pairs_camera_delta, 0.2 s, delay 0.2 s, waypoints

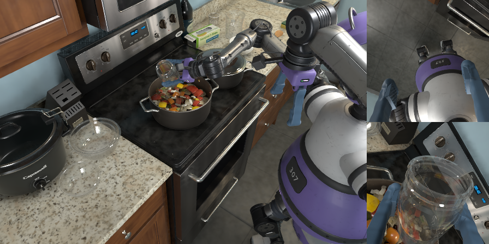R -65 -200 1204, -84 1 54, 12 -97 21, 82. L 245 -42 715, 1 71 70, -13 -70 70, 100. Camera 922, -1 -71 -70

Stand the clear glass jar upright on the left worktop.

R: position x=-23 y=+31 z=-40 rotation rx=-8.0 ry=-2.8 rz=+0.8 grip=-22 | L: position x=+0 y=+0 z=+0
